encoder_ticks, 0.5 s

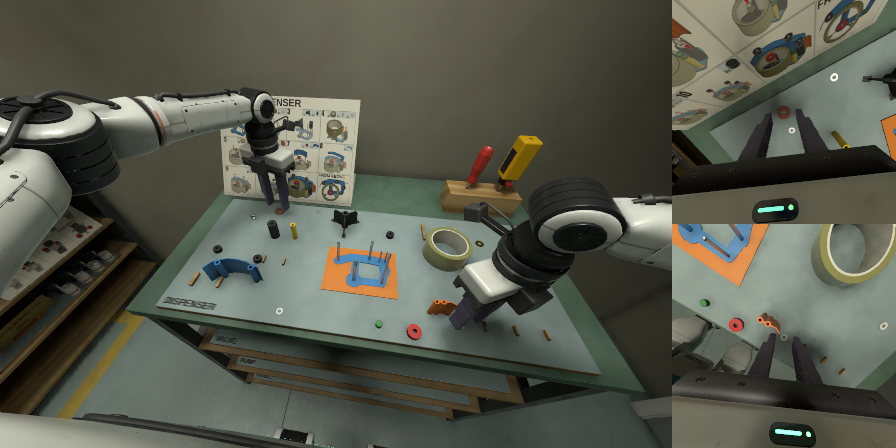R joints 87 56 -89 129 88 -90 49, 347 -207 50, 0 -1 -100, 41 -91 1, 31. L joints 97 23 -111 50 107 -81 3, 619 241 49, 0 1 -100, -36 -93 0, 44. Torso joints 345. Base. Head 8 45. Camera 150 11 465, 70 9 -71, 13 -99 0
3042,2681,1034,3514,3048,1020,2607,31,3154,2308,789,2613,3261,1122,2087,44,345,0,0,2048,2133,2565

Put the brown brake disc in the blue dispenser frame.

3042,2681,1034,3514,3048,1020,2607,31,3125,2303,792,2600,3249,1144,2082,34,345,0,0,2048,2134,2565
